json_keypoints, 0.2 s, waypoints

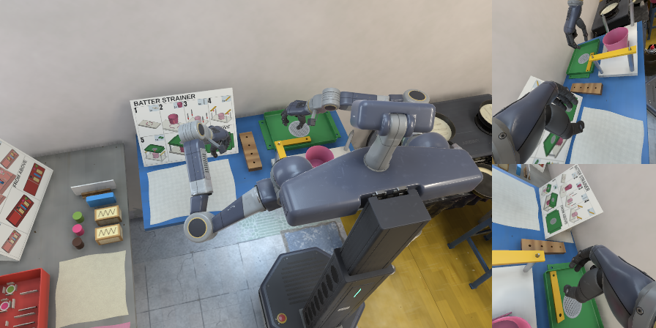R 501 51 200, 6 0 -100, 63 77 4, 36, tips 15 21 125, 24 72 125, 7 73 126, -10 40 66, -21 40 59. L 393 372 253, 0 0 -100, -65 76 0, 36, tips 15 -21 124, 21 -72 125, 4 -72 125, -12 -73 122, -28 -75 109. Base. Camera -473 493 1442, 55 -14 -83, -22 -98 2
{"right": {"points": [494.1, 50.6, 319.5, 483.3, 29.4, 198.5, 519.0, 72.8, 200.8], "thumb": [14.9, 21.1, 124.5], "index": [23.9, 72.3, 125.2], "middle": [6.5, 72.6, 125.6], "ring": [-10.1, 40.2, 65.8], "little": [-21.1, 39.6, 58.9]}, "left": {"points": [393.4, 372.3, 372.6, 375.1, 393.6, 252.6, 411.5, 350.9, 252.6], "thumb": [15.1, -21.0, 124.3], "index": [20.9, -72.2, 125.5], "middle": [4.2, -72.0, 125.1], "ring": [-12.4, -73.0, 121.7], "little": [-27.5, -75.1, 109.5]}, "base": [0.0, 0.0, 0.000]}

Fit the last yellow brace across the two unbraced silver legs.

{"right": {"points": [519.1, 35.3, 317.5, 506.6, 17.2, 196.3, 548.6, 54.5, 199.4], "thumb": [14.9, 20.5, 124.5], "index": [23.8, 71.9, 125.2], "middle": [6.5, 72.7, 125.6], "ring": [-10.1, 40.3, 65.6], "little": [-21.2, 38.7, 59.8]}, "left": {"points": [393.1, 372.2, 372.6, 375.0, 393.3, 252.6, 411.0, 351.0, 252.6], "thumb": [15.3, -21.2, 124.7], "index": [20.9, -72.5, 125.3], "middle": [4.1, -71.9, 124.9], "ring": [-12.4, -72.9, 121.7], "little": [-27.5, -74.9, 109.5]}, "base": [-0.2, 0.2, 0.000]}
